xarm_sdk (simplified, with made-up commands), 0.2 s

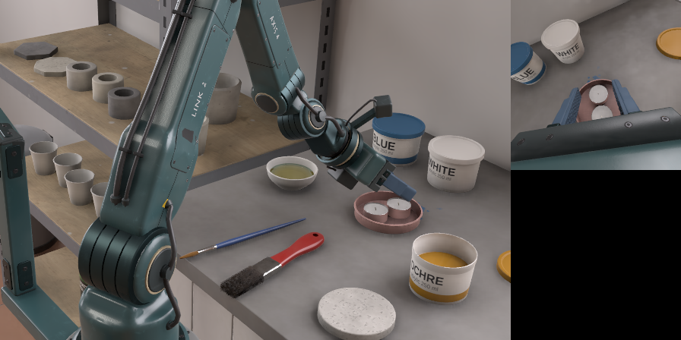R 507 53 61, 77 -19 -61, -24 -97 0, 53. Camera -407 -679 679, 58 67 -47, 77 -63 5
arm.set_servo_cartesian([507.2, 52.7, 60.8, -179.7, -52.3, -14.3])
arm.set_gripper_position(407)

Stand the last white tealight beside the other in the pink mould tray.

arm.set_servo_cartesian([497.6, 55.2, 80.2, -180.3, -43.6, -13.9])
arm.set_gripper_position(498)
